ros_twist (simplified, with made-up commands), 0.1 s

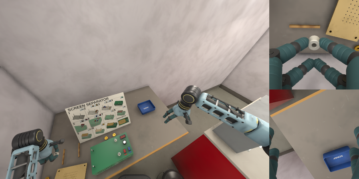R 418 -257 267, 0 0 -100, 0 100 0, 112, tips 19 -66 131, 19 66 131, -19 66 131, -19 -66 131. L 255 473 157, -6 14 -99, -91 -41 0, 12, tips 19 14 131, 19 -14 131, -19 -6 130, -19 6 130. Base. Head 0 43. Camera 135 0 785, 73 0 -68, 0 -100 0

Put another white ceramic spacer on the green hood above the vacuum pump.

right_twist: {linear: {x: 0.000, y: 0.000, z: 0.000}, angular: {x: 0.00, y: 0.00, z: 0.00}}
right_gripper: {position: 0.112}
right_thumb: {thumb_x: 0.000, thumb_y: 0.000, thumb_z: 0.000}
right_index: {index_x: 0.000, index_y: 0.000, index_z: 0.000}
right_middle: {middle_x: 0.000, middle_y: 0.000, middle_z: 0.000}
right_ring: {ring_x: 0.000, ring_y: 0.000, ring_z: 0.000}
left_twist: {linear: {x: 0.045, y: -0.044, z: 0.013}, angular: {x: 0.00, y: 0.00, z: 0.00}}
left_gripper: {position: 0.000}
left_thumb: {thumb_x: 0.000, thumb_y: 0.000, thumb_z: 0.000}
left_index: {index_x: 0.000, index_y: 0.000, index_z: 0.000}
left_middle: {middle_x: 0.000, middle_y: 0.000, middle_z: 0.000}
left_ring: {ring_x: 0.000, ring_y: 0.000, ring_z: 0.000}
cmd_vel: {linear: {x: 0.000, y: 0.000}, angular: {z: 0.00}}
head: {pan: 0.00, tilt: 0.00}
